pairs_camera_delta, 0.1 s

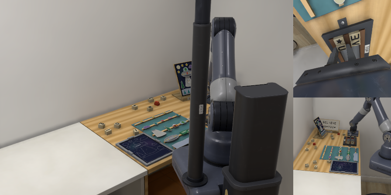R 377 97 1807, 21 83 51, -63 -28 72, 28. Base. Camera 844, -1 -92 -39

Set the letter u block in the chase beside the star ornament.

position x=-1 y=+6 z=+1 rotation rx=+0.6 ry=-0.4 rz=+1.1 grip=-8 | base forward=+0 left=+0 turn_left=+0.0
